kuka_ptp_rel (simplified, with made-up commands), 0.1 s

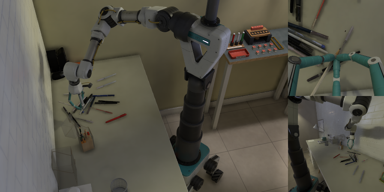R joints 12 75 -39 102 69 -67 5, 414 -526 87, 1 2 -100, 95 31 2, 2, tips 0 -10 199, 7 4 198, -3 3 198. Torso joints 498. Base. Camera 1171 600 1554, -53 -44 -72, -65 76 0

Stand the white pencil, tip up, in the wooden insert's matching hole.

PTP_REL {A1 -1.74, A2 3.65, A3 1.78, A4 1.82, A5 4.54, A6 4.81, A7 2.21}
GRIP(0.0)
